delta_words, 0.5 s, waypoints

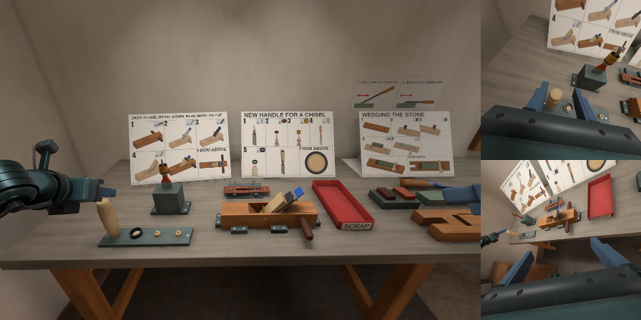R 333 177 218, -51 61 60, 85 43 30, 110. L -352 285 386, -5 63 78, 100 0 7, 47. Base. Camera 451, 0 44 90, 100 0 0

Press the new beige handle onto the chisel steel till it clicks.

R right 0 L left 5 near 5 ccw 1 B500500500
